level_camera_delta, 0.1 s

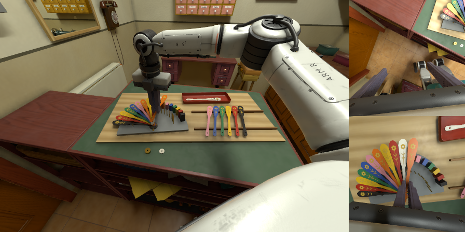R -81 349 403, 0 100 0, 97 0 -26, 8. L -408 141 78, 0 100 0, 91 0 41, 128. Base. Head -24 44. Camera 431, 0 69 72, 100 0 0

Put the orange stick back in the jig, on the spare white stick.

R500511500500500500492 B500500500 E501500
